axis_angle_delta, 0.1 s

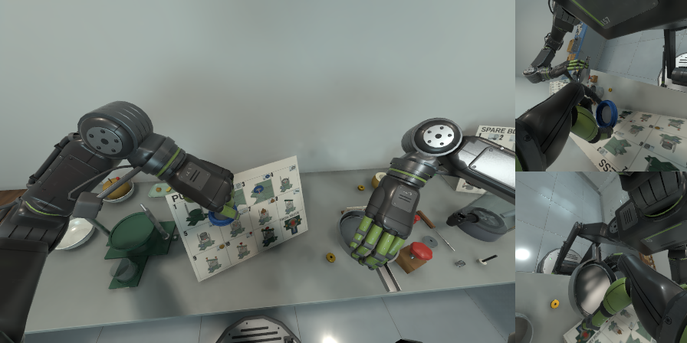R 269 -272 261, 10 16 -98, -87 50 -1, 96, tips 16 -21 119, 21 114 120, 4 113 122, -12 109 121, -28 106 101. L 325 50 316, 28 -15 -95, 50 87 1, 33, tips 15 -15 124, 15 -81 125, 6 -45 64, -10 -43 56, -22 -42 51. Base. Camera 105 -10 627, 73 -6 -68, -8 -100 0

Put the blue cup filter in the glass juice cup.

right position: 0.0 -0.1 0.0; rotation: -0.96 0.05 -0.27 0.1; thumb: -0.3 0.9 0.2; index: 0.0 -1.0 0.3; middle: 0.0 -0.8 0.2; ring: 0.1 -0.5 0.2; little: 0.0 0.0 0.0
left position: 0.0 -0.1 0.0; gripper: 1.9; thumb: 0.0 -1.2 -0.2; index: 0.1 1.2 -0.1; middle: 0.0 0.0 0.0; ring: 0.0 0.0 0.1; little: 0.0 0.0 0.0
base: 0.0 1.7 0.0
